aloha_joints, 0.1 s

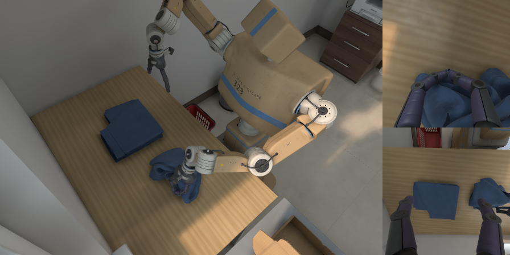R joints 153 34 -134 106 -74 44 59, 360 -318 310, 0 0 -100, 0 100 0, 126, tips 0 -74 146, 0 74 147. L joints 62 -5 -46 53 -67 -67 -147, 550 61 46, 43 1 -90, 24 -97 11, 0, tips 0 10 143, 0 -4 142. Torso joints 471. Base. Camera 833 445 1157, -40 -44 -80, -78 63 4
[1.079, -0.081, -0.810, 0.917, -1.177, -1.170, -2.563, 0.00, 0.000, 0.010, 0.143, 0.000, -0.004, 0.142, 2.665, 0.591, -2.337, 1.857, -1.299, 0.776, 1.033, 1.00, 0.000, -0.074, 0.146, 0.000, 0.074, 0.147, 0.471, 0.000, 0.000, 0.000]

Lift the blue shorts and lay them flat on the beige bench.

[1.015, 0.000, -0.671, 1.144, -1.386, -1.196, -2.381, 0.00, 0.000, -0.007, 0.135, 0.000, 0.018, 0.129, 2.665, 0.592, -2.338, 1.857, -1.299, 0.775, 1.033, 1.00, 0.000, -0.074, 0.146, 0.000, 0.074, 0.147, 0.471, 0.000, 0.000, 0.000]
